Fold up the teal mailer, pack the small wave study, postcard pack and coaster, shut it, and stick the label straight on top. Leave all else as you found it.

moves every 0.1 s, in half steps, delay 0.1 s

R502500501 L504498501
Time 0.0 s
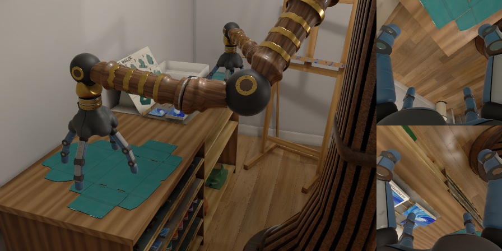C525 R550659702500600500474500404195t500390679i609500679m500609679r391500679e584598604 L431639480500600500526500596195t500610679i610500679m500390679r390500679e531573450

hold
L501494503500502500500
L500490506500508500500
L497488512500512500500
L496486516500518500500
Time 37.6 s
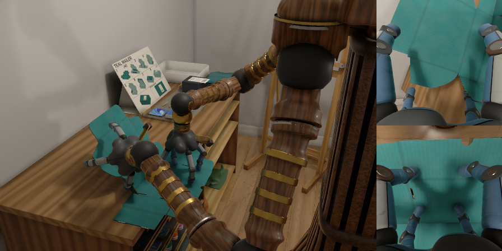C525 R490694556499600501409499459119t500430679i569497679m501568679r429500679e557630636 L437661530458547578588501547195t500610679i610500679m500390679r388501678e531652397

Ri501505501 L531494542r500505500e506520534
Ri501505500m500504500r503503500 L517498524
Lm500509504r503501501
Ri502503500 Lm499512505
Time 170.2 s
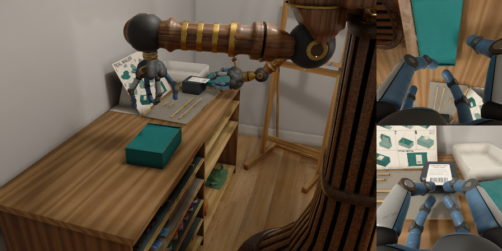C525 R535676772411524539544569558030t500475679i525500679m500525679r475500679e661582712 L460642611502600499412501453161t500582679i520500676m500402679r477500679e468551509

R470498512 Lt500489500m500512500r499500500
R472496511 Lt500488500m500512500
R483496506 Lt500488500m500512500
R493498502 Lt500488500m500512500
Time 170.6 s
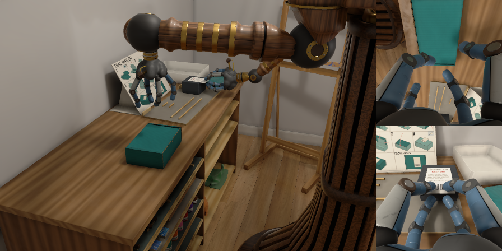C525 R528677775411523540543569558030t500475679i525500679m500525679r475500679e655585713 L461642610502600499412501453129t500566679i524500679m500417679r475500679e468551508

R501498498 Lt500487500m500512500
Lt500487500m500512500
Lt500487500m500512500
Lt500487500m500512500
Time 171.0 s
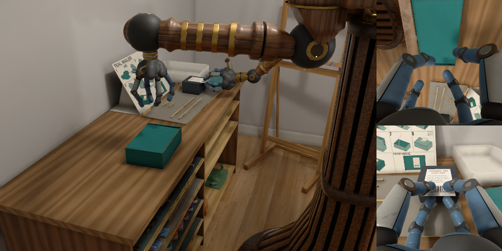C525 R527677776411523540544569558030t500475679i525500679m500525679r475500679e654585713 L461642610502600499412501453099t500549679i524500679m500431679r475500679e468551508

R501496496 L500498496t500487500m500512500
L500498494t500487500m500512500
R501496496 Lt500487500m500512500
Lt500494500m500512500
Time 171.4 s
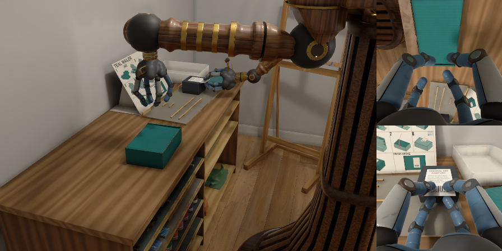C525 R527677776411523540544569557030t500475679i525500679m500525679r475500679e654585713 L460642610502600499412501453069t500533679i524500679m500445679r475500679e468551508

Lt500495500m500512500
Lm500512500
Rt500501500 Lm500512500
Rt500505500i495500500m500495500r504500500 Lt500500499m500513500
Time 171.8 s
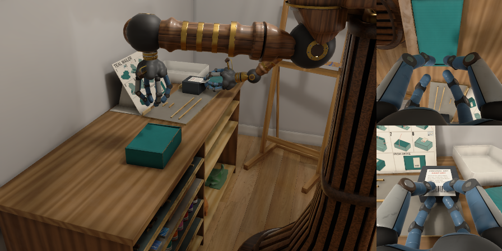C525 R527677775411523540544569557030t500475679i525500679m500525679r475500679e654585713 L460642610502600499412501453049t500526679i524500679m500457679r475500679e468551508

Lm500513500
Rt500505500i495500500m500495500r504500500
Rt500506500i495500500m500495500r505500500
Rt500505500i495500500m500495500r505500500
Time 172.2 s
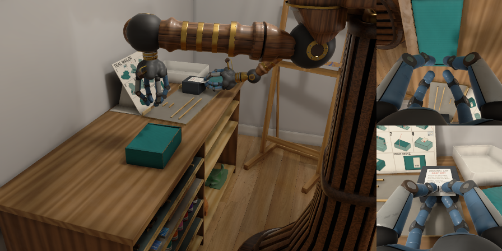C525 R527677775411523540544569558021t500480679i520500679m500521679r479500679e654585713 L460642610502600499412501453032t500525679i524500679m500473679r475500679e468551508

Rt500506500i495500500m500495500r505500500
Rt500506500i494500500m500494500r505500500
Rt500506500i494500500m500495500r505500500
Rt500506500i494500500m500494500r505500500
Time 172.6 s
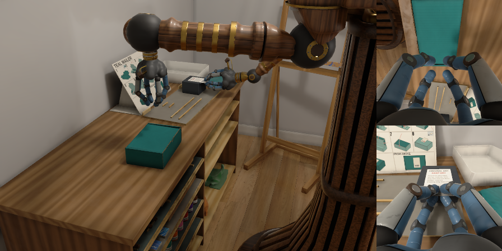C525 R527677775411523540544569558009t500487679i515500679m500515679r484500679e654585713 L460642610502600499412501453030t500525679i524500679m500475679r475500679e468551508

Rt500501499i493500499m500499499r501500500
Rt500504498i496499498m500496498r503500498
Rt500514491i481499488m501481488r518500489
Rt500524484i468500475m501468477r532500477
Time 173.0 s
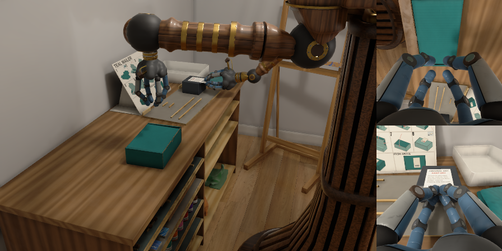C525 R527677775411523540544569558005t500489680i512500681m499514680r485500680e654585713 L460642610502600499412501453030t500525679i524500679m500475679r475500679e468551508

Rt500530479i460500467m501461469r538499470
R501498496i461499468m501463470r536499471
Rt500528480i462499469m501463471r535499473
hold
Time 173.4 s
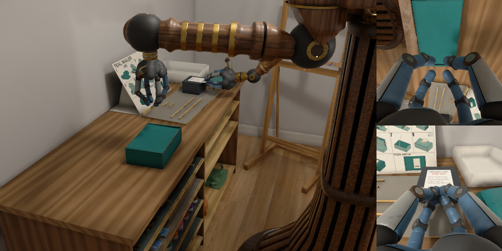C525 R527676776411522540543569558000t500491679i510501679m499511678r489501677e654585713 L460642610502600499412501453030t500525679i524500679m500475679r475500679e468551508

hold
R516500491
R530498484
R545482479 L501498496
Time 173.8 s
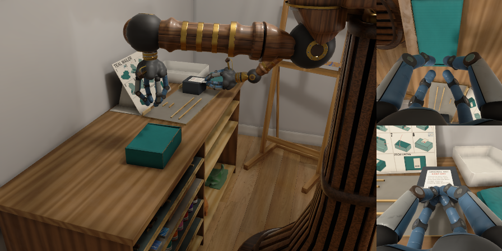C525 R528677775411522540543569558000t500491679i510500679m500510678r490500677e655585713 L460642610502600499412501453030t500525679i524500679m500475679r475500679e468551508

R547464473
R536450458499498497500
R518448436500498496500e542458491
R497462415500498496500e529474492
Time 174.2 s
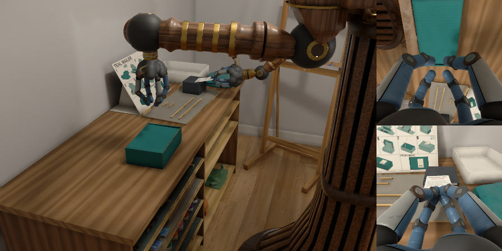C525 R537669768411524540544569557000t500491679i510500679m500510678r490500677e665579711 L461642610502600499412501453030t500525679i524500679m500475679r475500679e468551508

R481480400m501465472r534498473e515492495
R474490391498496499500
R474490391498496499500
R475490394
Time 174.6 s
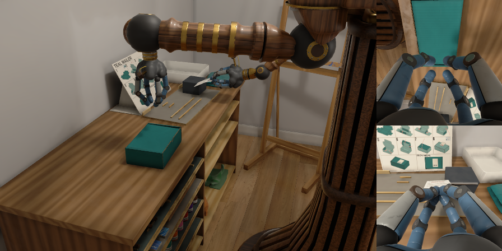C525 R533665746411526539545568557000t500491679i510500679m500510678r490500677e670575709 L460642610502600499412502453030t500525679i524500679m500475679r475500679e468551508

R475490394501496498500
R474490391499496497500
R472490390
R474492391499498497500
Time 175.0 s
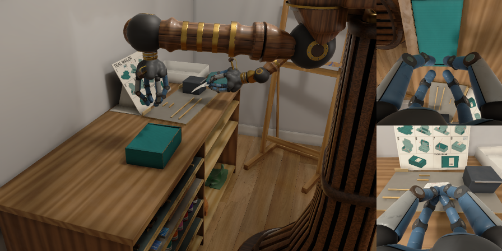C525 R527664723411528537545568558000t500491679i510500679m500510678r490500677e667574711 L460642610502600499412501453030t500525679i524500679m500475679r475500679e468551508

R473492393t500528479m502465473r533497474
R473492393501496498500
R471492394
R468494395498498499500
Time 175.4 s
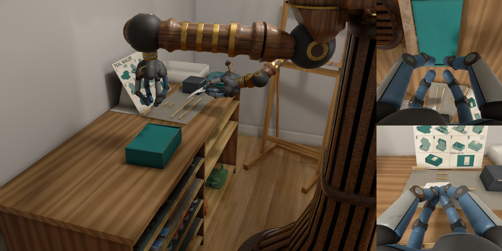C525 R521662700411529535545567558000t500491679i510500679m500510678r490500677e659578713 L460642610502600499412501453030t500525679i524500679m500475679r475500679e468551508

R466496394498498499500
R464496396
R462498395500498500500e432570493
R459498396501496503500e430576486
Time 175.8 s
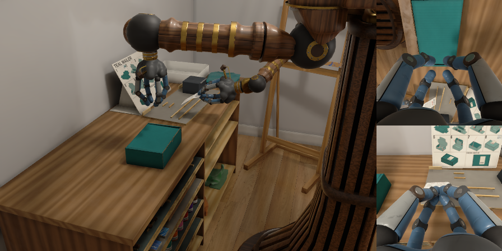C525 R513662677411530534545567558000t500491679i510500679m500510678r490500677e645589715 L460642610502600499412501453030t500525679i524500679m500475679r475500679e468551508

R456500397e424578481
R453502400e420580475
R451502399501498503500e418578468
R451502401501496503500e419576460
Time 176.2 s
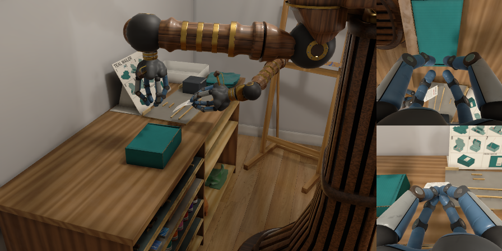C525 R503662655410529533543568559000t500491679i510500679m500510678r490500677e629606710 L460642610502600499412501453030t500525679i524500679m500475679r475500679e468551508

R452502402e421574454
R452502402501498503500t501529478r533496474e422574446
R451502401500498504500e423570440
R451502399e427566435
